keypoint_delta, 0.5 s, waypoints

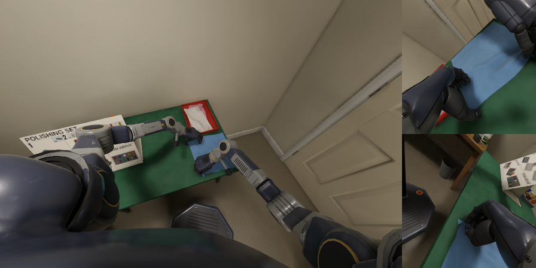R 15 745 248, -1 100 0, -96 -1 -27, 0, tips 17 49 117, 20 62 123, 4 63 123, -13 65 121, -28 67 109. L -49 736 427, 3 100 0, -98 3 -19, 68, tips 15 -5 124, 21 -88 125, 4 -88 125, -13 -89 122, -27 -89 109. Base. Head 12 56. Camera 758, 0 83 56, 100 0 0

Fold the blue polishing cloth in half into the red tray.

R505505502501500500501500500t501512496i500484495m501492499r500494500l500494500 L500500500495501499504500501t500500500i500500500m500500500r500500500l499499500 B500500500
